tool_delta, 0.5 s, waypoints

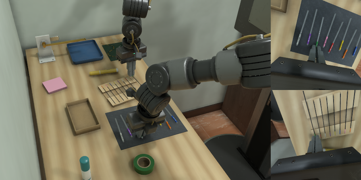R -5 677 951, -1 100 2, -86 0 -50, 1. L 32 704 647, -12 96 25, 91 0 43, 4. Camera 721, 1 63 78, 100 -2 0

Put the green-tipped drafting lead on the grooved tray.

R482499521499500500499 L500500500500500500501
